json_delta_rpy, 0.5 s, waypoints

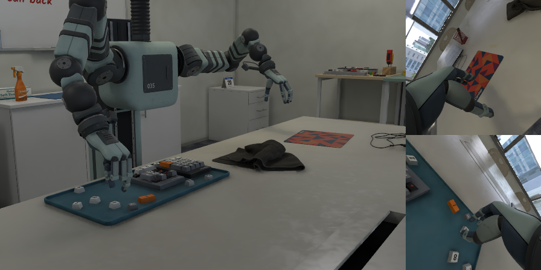R 494 -504 48, -1 0 -100, 100 0 -1, 14, tips 13 20 104, 13 57 105, 5 37 62, -8 34 56. L 377 377 128, 1 0 -100, -100 8 -1, 77, tips 12 6 104, 17 -82 106, 4 -85 105, -11 -85 102. Base. Camera 1171 -1070 334, -61 77 -20, 78 62 -1

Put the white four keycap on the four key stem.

{"right": {"position": {"x": 6.6, "y": -17.0, "z": -3.1}, "rotation": {"roll": 0.3, "pitch": -0.4, "yaw": -0.5}, "grip": 0.09, "thumb": {"thumb_x": 0.1, "thumb_y": 3.8, "thumb_z": 0.2}, "index": {"index_x": 0.0, "index_y": -3.0, "index_z": 0.2}, "middle": {"middle_x": -0.3, "middle_y": 0.1, "middle_z": 0.3}, "ring": {"ring_x": 0.0, "ring_y": -0.1, "ring_z": -0.8}}, "left": {"position": {"x": 0.2, "y": 0.8, "z": -0.1}, "rotation": {"roll": 0.0, "pitch": -0.2, "yaw": -0.4}, "thumb": {"thumb_x": 0.1, "thumb_y": 0.5, "thumb_z": 0.2}, "index": {"index_x": 0.4, "index_y": -3.3, "index_z": -1.2}, "middle": {"middle_x": 0.1, "middle_y": 0.0, "middle_z": 0.2}, "ring": {"ring_x": -0.5, "ring_y": 0.4, "ring_z": -0.2}}, "base": {"forward": 0.1, "left": -0.6, "turn_left": 0.0}}
